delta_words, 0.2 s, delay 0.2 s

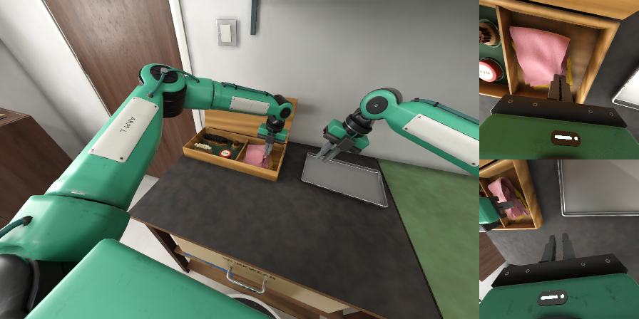R 281 360 413, -32 94 12, 88 34 -34, 14. L 123 453 555, -9 100 3, 93 9 -37, 2. Camera 521, 0 67 74, 100 0 0

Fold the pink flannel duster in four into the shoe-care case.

R right 29 up 7 near 41 tipnear 3 tipright 7 L right 12 down 13 near 5 tipaway 6 tipleft 15 close 2
